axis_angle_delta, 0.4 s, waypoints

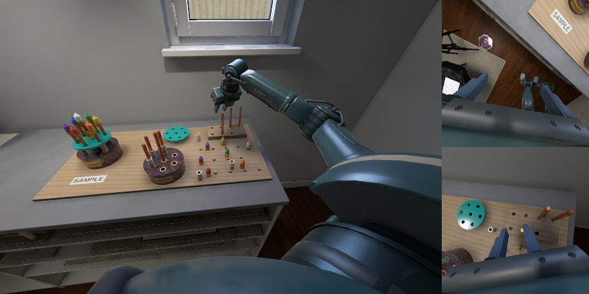R 642 -374 177, 52 -2 -85, -6 -100 -1, 31. L 466 367 296, 0 0 -100, 0 -100 0, 110. Base. Head -32 40. Camera 102 -45 490, 65 -40 -65, -52 -85 0

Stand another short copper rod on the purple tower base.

right position: 0.3 -1.5 -0.2; rotation: -0.23 -0.30 -0.92 1.7
left position: 0.0 0.0 0.0
base: 0.0 0.0 0.0
